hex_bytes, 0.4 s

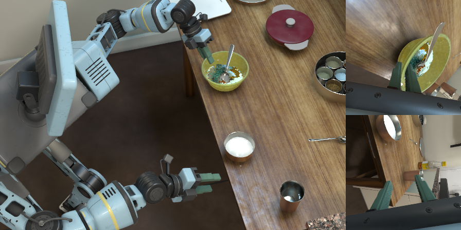R 62 1523 845, 84 45 30, 42 -89 14, 50. L 75 1592 1394, 43 82 -38, 62 -57 -53, 10. Camera 1651, -3 81 59, 100 4 0

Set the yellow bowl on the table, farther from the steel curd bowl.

8008008008008008008C17F88088018107FB80BB0A
